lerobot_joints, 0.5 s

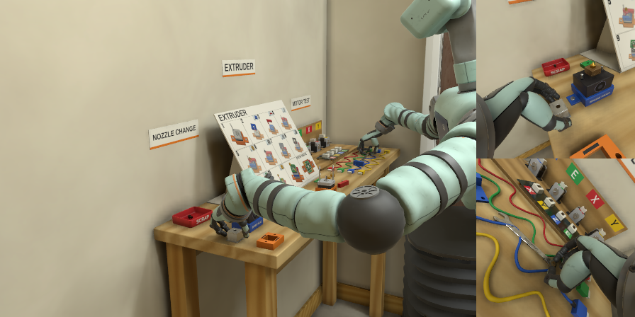R joints -1 70 48 43 109 -88 -27, 299 -788 0, 1 4 -100, 99 -17 0, 0, tips 15 27 91, 15 51 93, 5 29 64. L joints 61 64 -51 97 98 -47 46, 586 161 20, -14 -52 -84, -97 26 0, 42, tips 13 -12 105, 17 -67 105, 4 -67 105. Torso joints 165. Base. Camera 295 1050 404, 29 -93 -22, -96 -29 -4
{"right_j1.pos": -0.8, "right_j2.pos": 69.9, "right_j3.pos": 47.5, "right_j4.pos": 42.5, "right_j5.pos": 109.4, "right_j6.pos": -88.2, "right_j7.pos": -27.0, "right_grip.pos": 0, "right_thumb_x.pos": 14.9, "right_thumb_y.pos": 26.9, "right_thumb_z.pos": 91.2, "right_index_x.pos": 15.3, "right_index_y.pos": 51.0, "right_index_z.pos": 92.9, "right_middle_x.pos": 4.6, "right_middle_y.pos": 28.9, "right_middle_z.pos": 64.0, "left_j1.pos": 60.8, "left_j2.pos": 64.2, "left_j3.pos": -50.6, "left_j4.pos": 96.5, "left_j5.pos": 98.0, "left_j6.pos": -46.7, "left_j7.pos": 46.0, "left_grip.pos": 52, "left_thumb_x.pos": 12.6, "left_thumb_y.pos": -12.3, "left_thumb_z.pos": 104.6, "left_index_x.pos": 17.4, "left_index_y.pos": -66.5, "left_index_z.pos": 105.4, "left_middle_x.pos": 3.5, "left_middle_y.pos": -66.5, "left_middle_z.pos": 105.0, "t1.pos": 165.2, "forward.pos": 0.0, "left.pos": 0.0, "turn_left.pos": 0.0}

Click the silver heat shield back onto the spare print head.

{"right_j1.pos": -0.7, "right_j2.pos": 69.9, "right_j3.pos": 47.5, "right_j4.pos": 42.5, "right_j5.pos": 109.4, "right_j6.pos": -88.2, "right_j7.pos": -27.0, "right_grip.pos": 13, "right_thumb_x.pos": 14.9, "right_thumb_y.pos": 21.5, "right_thumb_z.pos": 90.9, "right_index_x.pos": 14.3, "right_index_y.pos": 56.9, "right_index_z.pos": 91.9, "right_middle_x.pos": 5.6, "right_middle_y.pos": 34.6, "right_middle_z.pos": 63.5, "left_j1.pos": 60.8, "left_j2.pos": 64.2, "left_j3.pos": -50.6, "left_j4.pos": 96.5, "left_j5.pos": 98.0, "left_j6.pos": -46.7, "left_j7.pos": 46.0, "left_grip.pos": 52, "left_thumb_x.pos": 12.8, "left_thumb_y.pos": -11.9, "left_thumb_z.pos": 104.6, "left_index_x.pos": 17.4, "left_index_y.pos": -66.0, "left_index_z.pos": 105.4, "left_middle_x.pos": 3.5, "left_middle_y.pos": -66.3, "left_middle_z.pos": 105.0, "t1.pos": 165.2, "forward.pos": 0.0, "left.pos": 0.0, "turn_left.pos": 0.0}
